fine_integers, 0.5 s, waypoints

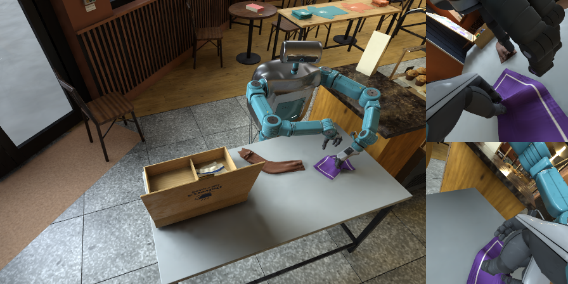R 485 74 102, -1 0 -100, -8 100 0, 60, tips 15 9 124, 21 84 125, 4 84 125. L 586 82 35, 0 0 -100, -8 100 0, 0, tips 15 -37 126, 20 -52 126, 4 -51 126. Base. Camera 1238 -887 1162, -67 22 -70, 33 94 -2
48505,7404,10215,1213,-31331,-53,5990,1506,909,12425,2133,8373,12537,384,8424,12502,58587,8157,3541,-1242,31373,48,21,1516,-3655,12570,2031,-5202,12587,350,-5149,12641,0,0,0

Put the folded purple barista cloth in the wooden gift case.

48507,7404,10191,1212,-31329,-52,6002,1511,903,12425,2130,8395,12538,389,8392,12498,58592,8174,5125,-1257,31378,39,0,1839,-6588,11389,1941,-3411,11784,464,-4149,12126,0,-11,0
